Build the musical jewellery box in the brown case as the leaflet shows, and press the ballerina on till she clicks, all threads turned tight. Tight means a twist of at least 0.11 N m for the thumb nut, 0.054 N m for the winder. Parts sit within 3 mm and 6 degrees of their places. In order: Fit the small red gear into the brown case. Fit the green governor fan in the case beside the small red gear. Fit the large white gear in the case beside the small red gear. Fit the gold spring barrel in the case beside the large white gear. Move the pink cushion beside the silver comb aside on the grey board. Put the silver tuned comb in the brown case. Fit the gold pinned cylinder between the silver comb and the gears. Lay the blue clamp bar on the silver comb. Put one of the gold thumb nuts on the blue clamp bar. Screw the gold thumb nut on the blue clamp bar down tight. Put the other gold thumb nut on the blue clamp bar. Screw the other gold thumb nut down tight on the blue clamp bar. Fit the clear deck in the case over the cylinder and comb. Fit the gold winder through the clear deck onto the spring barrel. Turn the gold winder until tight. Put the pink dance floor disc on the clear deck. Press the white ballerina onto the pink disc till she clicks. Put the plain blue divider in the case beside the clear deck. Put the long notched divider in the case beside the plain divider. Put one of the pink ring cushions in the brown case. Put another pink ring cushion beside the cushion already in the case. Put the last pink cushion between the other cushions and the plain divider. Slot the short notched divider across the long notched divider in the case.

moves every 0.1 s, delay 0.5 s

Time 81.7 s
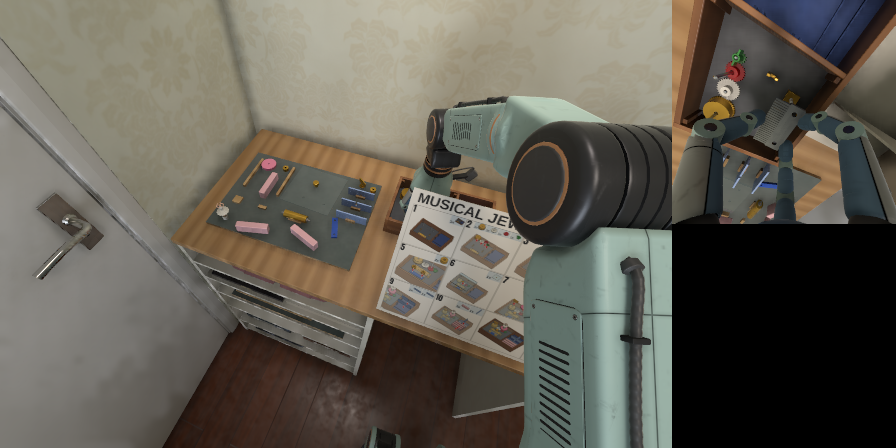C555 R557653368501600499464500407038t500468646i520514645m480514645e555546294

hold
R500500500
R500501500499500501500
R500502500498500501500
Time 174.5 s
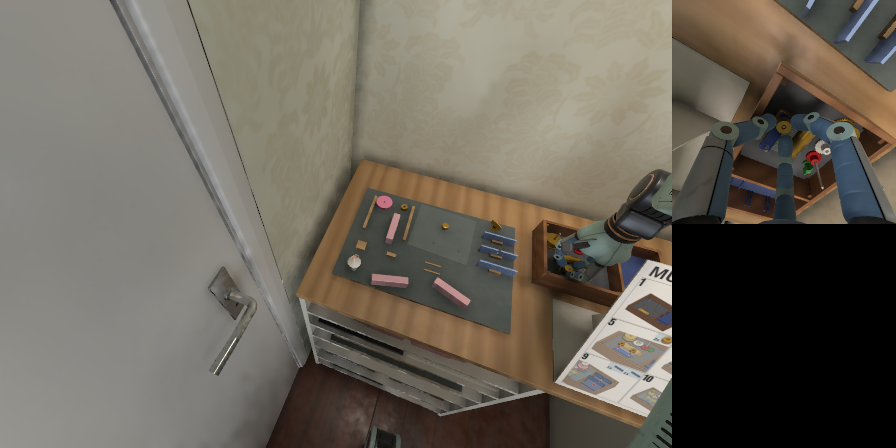C555 R639658331500600500523500597021t500481647i516509646m485510646e595542277

Rt500518491i479488486m520488486
R500500500500502500500t500519490i478487485m522487485
R500500501500509500500
R500501501500517500500m521487486
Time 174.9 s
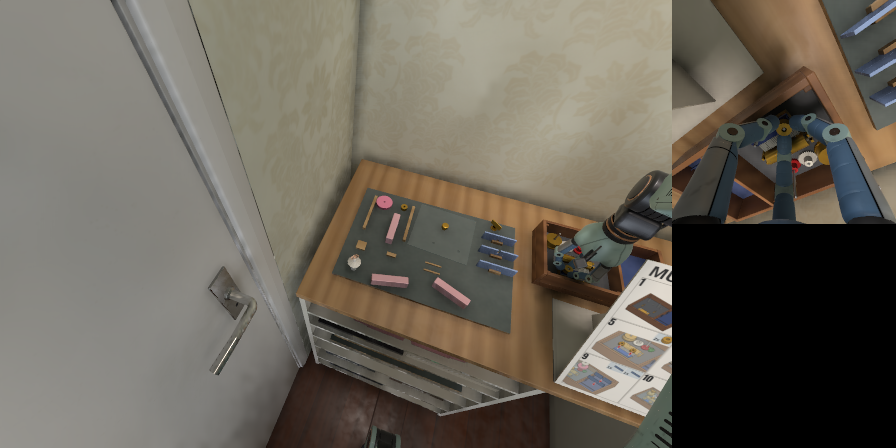C555 R638658331500600500495500600015t500485648i514508648m487508647e595543278

R500501500500522500500
R500501500500523500500m519485486
R500501501500523500500
R500501501500522500500t500516492i479492488m515483488
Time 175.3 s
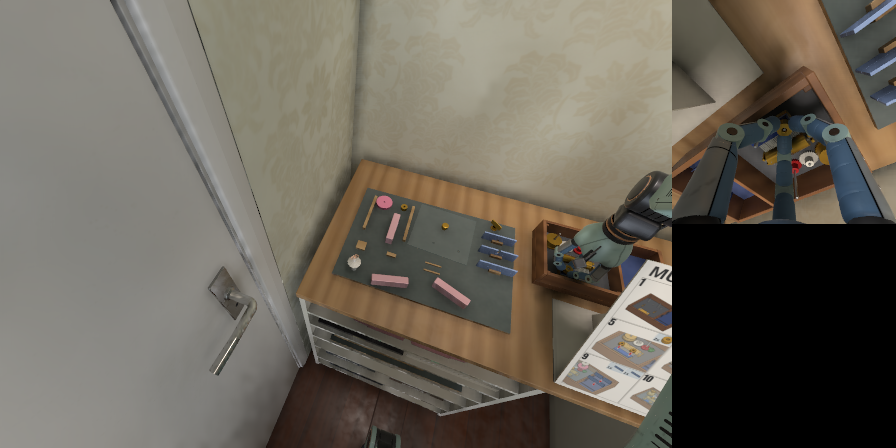C555 R638659331500600500498500600012t500486646i512507647m488508647e595543278

R500501500500522500500t500518491i476492486m516480486
R500500500500522500500i476493486m515479486
R500500500500522500500m514477486
R500500500500521500500m512476486
